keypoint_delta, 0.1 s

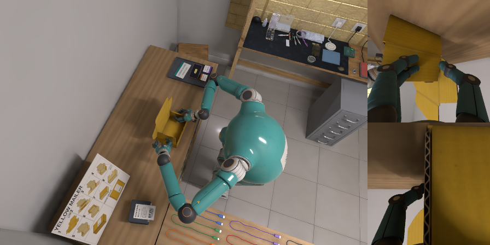R 5 1478 840, -75 59 28, -31 6 -95, 3, tips 0 -10 144, 12 11 147, -12 10 146. L -81 1400 604, -8 65 76, -99 0 -11, 39, tips 0 29 145, 12 -28 146, -12 -27 146. Base. Camera 1510, 3 88 47, 100 -4 0

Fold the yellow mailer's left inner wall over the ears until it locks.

R503512500496495499499496508t500529481i500474486m500478488 L499500501496500499505500500t500499500i500500500m500497501
